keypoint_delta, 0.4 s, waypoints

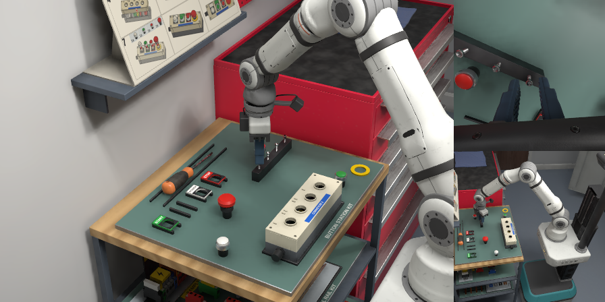R 50 924 1407, 0 100 1, -1 1 -100, 22. Base. Camera 1799, -2 54 84, 100 3 0

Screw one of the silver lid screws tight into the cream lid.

R501510500498501478498500522
